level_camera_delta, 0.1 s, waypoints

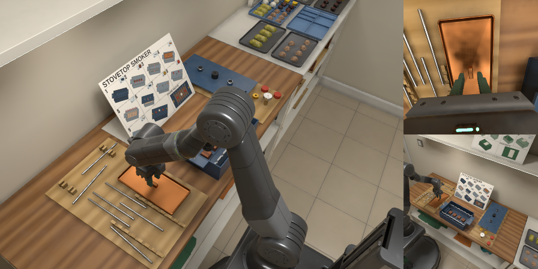R -103 983 641, 1 100 0, 55 0 83, 30. Base. Camera 1036, 5 75 66, 100 -7 0

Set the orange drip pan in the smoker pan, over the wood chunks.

R500511501500502500500 B500500500
